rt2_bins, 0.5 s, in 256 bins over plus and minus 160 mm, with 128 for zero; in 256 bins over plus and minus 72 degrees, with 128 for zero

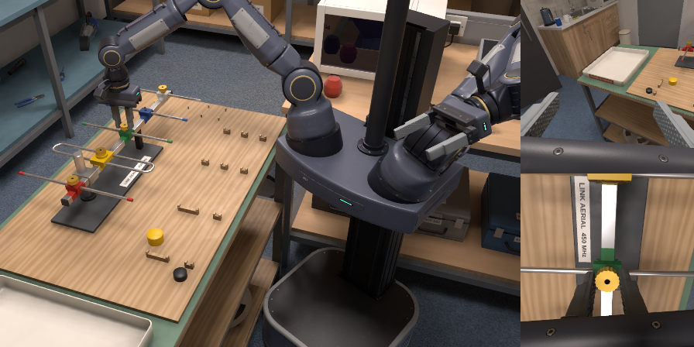R 414 -565 150, 0 1 -100, 51 -86 0, 27. L 295 255 422, 84 -44 -31, -52 -81 -27, 110. Base. Camera 1077 577 972, -58 -53 -62, -68 73 1

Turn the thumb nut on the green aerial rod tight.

0 128 128 127 128 128 93 166 128 128 128 128 128 128 0 128 128 128
